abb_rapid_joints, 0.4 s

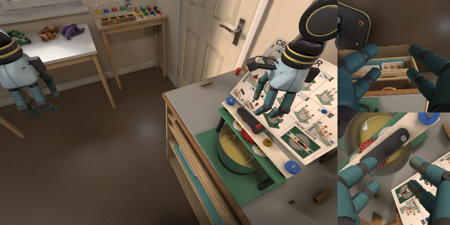R joints 100 64 -82 113 101 -103 64, 427 -262 1112, 1 0 -100, 97 -25 1, 40, tips 19 -28 131, 19 28 132, -19 28 131, -19 -28 131. L joints 95 72 -73 111 99 -109 -120, 419 324 1124, 0 0 -100, 94 34 0, 38, tips 19 27 131, 19 -27 131, -19 -27 131, -19 27 131. Torso joints 736. Base. Head 0 50. Camera 130 0 1431, 64 0 -77, 0 -100 0
T_ROB_R: MoveAbsJ [100.3,64.2,-82.0,112.7,100.6,-103.4,64.3], vmax, fine, tool0;
T_ROB_R: g_MoveTo 40.1;
T_ROB_R: Set_thumb [18.5,-28.4,131.1];
T_ROB_R: Set_index [18.6,27.9,131.5];
T_ROB_R: Set_middle [-18.6,27.9,131.3];
T_ROB_R: Set_ring [-18.6,-27.7,131.2];
T_ROB_L: MoveAbsJ [94.6,71.8,-73.1,110.5,99.2,-109.1,-119.6], vmax, fine, tool0;
T_ROB_L: g_MoveTo 37.6;
T_ROB_L: Set_thumb [18.6,26.7,130.7];
T_ROB_L: Set_index [18.6,-27.0,131.4];
T_ROB_L: Set_middle [-18.6,-26.5,131.4];
T_ROB_L: Set_ring [-18.6,26.7,130.9];
Set_torso [735.7];
Set_base [0.0,0.0,0.0];
Set_head [0.1,50.0];

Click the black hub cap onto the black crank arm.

T_ROB_R: MoveAbsJ [101.6,66.1,-83.1,112.8,101.1,-103.5,43.7], vmax, fine, tool0;
T_ROB_R: g_MoveTo 40.3;
T_ROB_R: Set_thumb [18.5,-28.8,131.1];
T_ROB_R: Set_index [18.6,27.6,131.5];
T_ROB_R: Set_middle [-18.6,28.6,131.2];
T_ROB_R: Set_ring [-18.6,-27.9,131.1];
T_ROB_L: MoveAbsJ [94.7,71.8,-73.1,110.5,99.3,-109.2,-119.6], vmax, fine, tool0;
T_ROB_L: g_MoveTo 37.5;
T_ROB_L: Set_index [18.6,-26.9,131.5];
T_ROB_L: Set_middle [-18.6,-26.9,130.9];
T_ROB_L: Set_ring [-18.6,27.1,131.0];
Set_base [0.0,-0.1,0.0];
